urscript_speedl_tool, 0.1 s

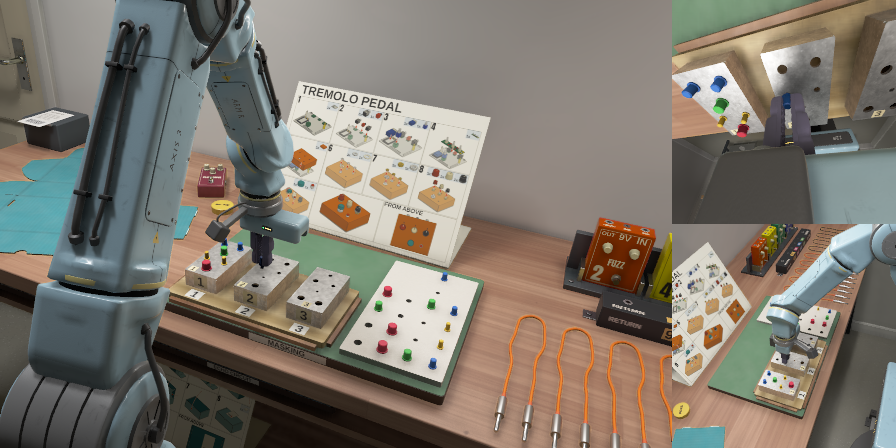R -93 495 796, 0 100 1, 92 1 -40, 7. Base. Camera 1441, 3 47 88, 100 -6 0

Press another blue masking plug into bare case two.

speedl(in_tool([0.002, 0.000, 0.052, 0.00, 0.00, 0.00]), a=5)
rq_move(255)
set_base([0.000, 0.000, 0.00])
